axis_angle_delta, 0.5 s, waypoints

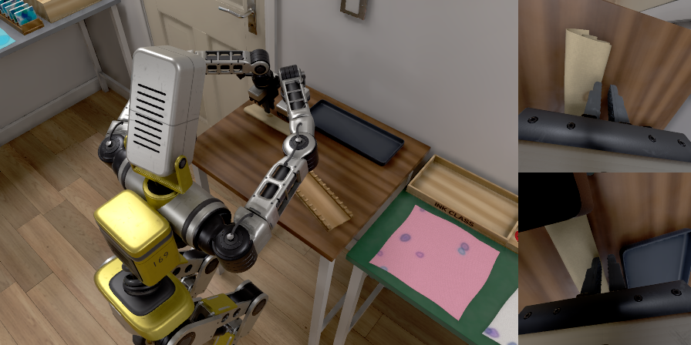R 579 37 28, 19 1 -98, 98 1 19, 12. L 575 153 27, 19 0 -98, 98 0 19, 12. Base. Camera -275 -635 1004, 47 47 -75, 68 -73 -3

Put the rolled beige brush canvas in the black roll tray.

right position: -1.0 -2.0 2.8; rotation: -0.02 1.00 -0.08 3.1; gripper: 5.0
left position: -0.7 2.1 2.7; rotation: -0.10 0.99 0.01 2.9; gripper: 5.0
base: 0.0 0.0 0.0
